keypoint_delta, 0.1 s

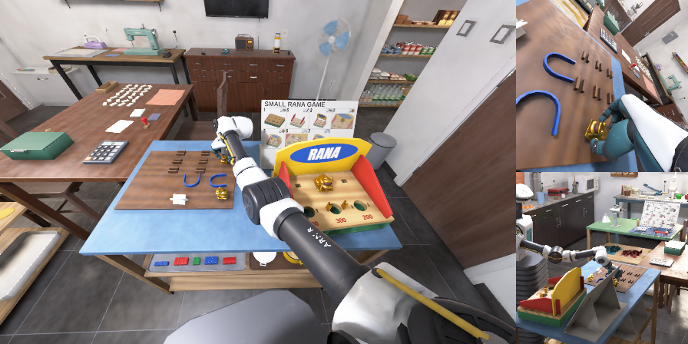R -142 528 595, 6 98 16, -93 0 36, 21, tips 15 21 125, 15 71 126, 7 43 74, -10 40 66, -21 39 60. Base. Head -17 41. Camera 1375, 2 72 69, 100 -3 0

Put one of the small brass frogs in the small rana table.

R500500500494500502506500497t500504500i500493500m500500500r500500500l500500500 B500500500
